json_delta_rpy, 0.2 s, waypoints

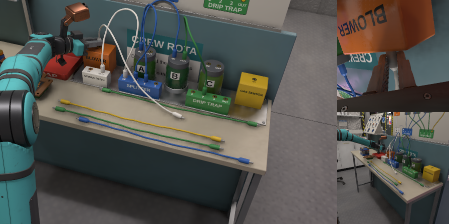R 931 402 131, 89 -39 -24, 40 92 0, 14. Camera -41 -331 860, 69 29 -67, 45 -89 7

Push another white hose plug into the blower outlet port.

{"arm": {"position": {"x": -0.3, "y": 0.0, "z": -11.5}, "rotation": {"roll": 0.0, "pitch": 0.6, "yaw": 0.0}, "grip": 0.00}}
